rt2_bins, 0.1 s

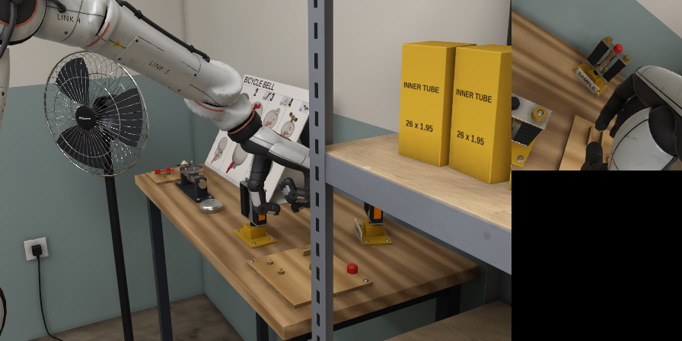R 687 -18 90, 0 1 -100, 84 -55 0, 9, tips 24 45 154, 25 89 156, 9 62 106, -14 57 94, -30 55 84. Camera -137 -647 506, 73 62 -30, 64 -77 -4

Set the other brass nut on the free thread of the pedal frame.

0 124 114 118 128 128 128 239 128 128 128 128 128 128 128 128 128 128 128 128 128 128 128
